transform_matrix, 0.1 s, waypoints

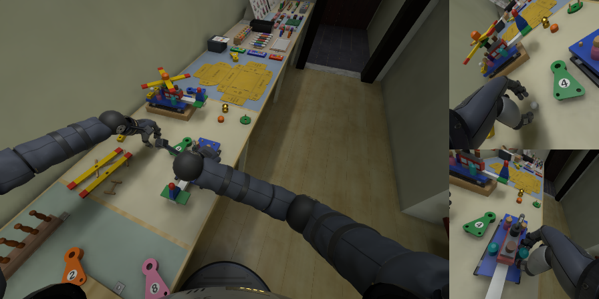R 487 86 75, 13 21 -97, 86 -51 0, 20, tips 16 27 125, 24 62 126, 6 62 125, -10 41 65, -21 40 59. L 627 295 49, 0 0 -100, -97 24 0, 35, tips 15 -22 124, 23 -72 125, 6 -72 125, -10 -40 66, -22 -39 60. Base. Head 0 52. Camera 126 0 622, 62 0 -78, 0 -100 0
right matrix: 0.497 0.858 0.129 0.487 0.831 -0.514 0.212 0.086 0.249 0.002 -0.969 0.075; gripper: 0.020; thumb: 0.016 0.027 0.125; index: 0.024 0.062 0.126; middle: 0.006 0.062 0.125; ring: -0.010 0.041 0.065; little: -0.021 0.040 0.059
left matrix: -0.244 -0.970 0.001 0.627 -0.970 0.244 -0.001 0.295 0.001 -0.002 -1.000 0.049; gripper: 0.035; thumb: 0.015 -0.022 0.124; index: 0.023 -0.072 0.125; middle: 0.006 -0.072 0.125; ring: -0.010 -0.040 0.066; little: -0.022 -0.039 0.060
base: 0.000 0.000 0.000
head: 0.000 0.899

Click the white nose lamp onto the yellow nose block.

right matrix: 0.503 0.858 0.102 0.489 0.838 -0.513 0.186 0.085 0.212 -0.008 -0.977 0.071; gripper: 0.015; thumb: 0.015 0.030 0.124; index: 0.023 0.060 0.125; middle: 0.006 0.059 0.124; ring: -0.010 0.041 0.064; little: -0.021 0.040 0.058
left matrix: -0.247 -0.969 0.000 0.626 -0.969 0.247 0.003 0.291 -0.003 0.001 -1.000 0.036; ring: -0.010 -0.040 0.065; little: -0.021 -0.039 0.060
base: 0.000 0.000 -0.001
head: -0.002 0.896
